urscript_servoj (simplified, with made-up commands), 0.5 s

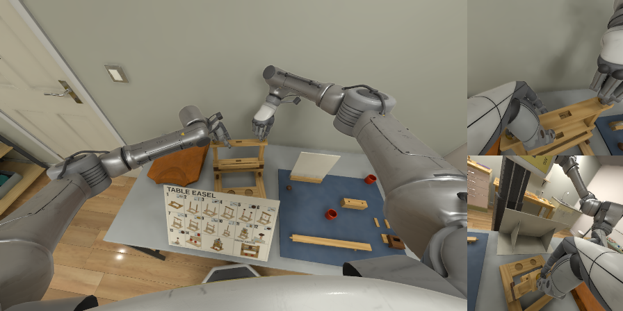R joints 70 37 -67 55 120 -94 -94, 658 -197 267, -16 -2 -99, -59 81 7, 2, tips 16 37 134, 17 63 135, 7 48 76, -11 44 68. L joints 53 31 -64 94 49 -55 82, 663 -44 248, -27 -52 -81, -96 9 26, 18, tips 15 -26 134, 17 -71 135, 7 -49 68, -11 -47 60. Torso joints 882. Base. Camera 134 -8 824, 61 -7 -79, -11 -99 0
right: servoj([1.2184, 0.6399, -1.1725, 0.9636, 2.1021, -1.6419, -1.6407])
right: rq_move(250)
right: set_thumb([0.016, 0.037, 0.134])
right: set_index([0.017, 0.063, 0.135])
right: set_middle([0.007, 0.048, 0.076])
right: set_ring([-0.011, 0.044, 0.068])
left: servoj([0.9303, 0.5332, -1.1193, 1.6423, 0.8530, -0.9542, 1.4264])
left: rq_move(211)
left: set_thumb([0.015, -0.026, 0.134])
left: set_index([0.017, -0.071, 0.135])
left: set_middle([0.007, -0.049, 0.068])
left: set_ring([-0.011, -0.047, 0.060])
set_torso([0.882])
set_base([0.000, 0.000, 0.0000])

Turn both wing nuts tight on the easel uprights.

right: servoj([1.1685, 0.8427, -1.2188, 1.3101, 2.0782, -1.2168, -1.0750])
right: rq_move(255)
right: set_thumb([0.019, 0.066, 0.122])
right: set_index([0.022, 0.035, 0.122])
right: set_middle([0.007, 0.048, 0.070])
right: set_ring([-0.011, 0.045, 0.063])
left: servoj([0.9289, 0.5333, -1.1200, 1.6413, 0.8517, -0.9530, 1.4253])
left: rq_move(248)
left: set_thumb([0.018, -0.046, 0.129])
left: set_index([0.019, -0.051, 0.129])
set_base([0.000, 0.000, 0.0005])
